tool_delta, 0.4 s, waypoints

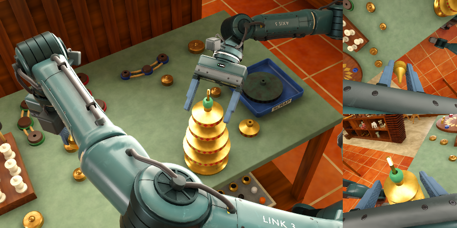R 48 700 586, -37 50 -78, -90 0 43, 86. L -209 596 439, 1 100 0, 92 -1 -39, 27. Base. Camera 891, -4 77 64, 100 5 0

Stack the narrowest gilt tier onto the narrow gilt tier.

R494500470 L500500500500500500473 B500500500
